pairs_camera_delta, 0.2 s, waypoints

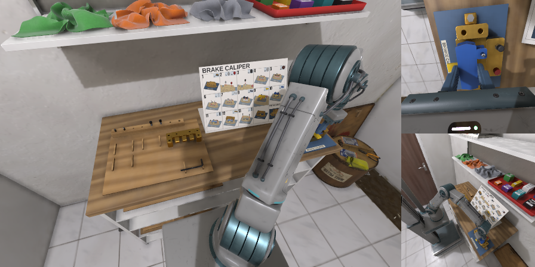R 496 -27 720, 0 66 75, -26 -72 64, 35. Base. Head -15 49. Camera 611, 0 -66 -75

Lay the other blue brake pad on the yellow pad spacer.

position x=+0 y=+3 z=+4 grip=-35 | base forward=+0 left=+0 turn_left=+0.0 | head pan=+0.1 tilt=+0.0
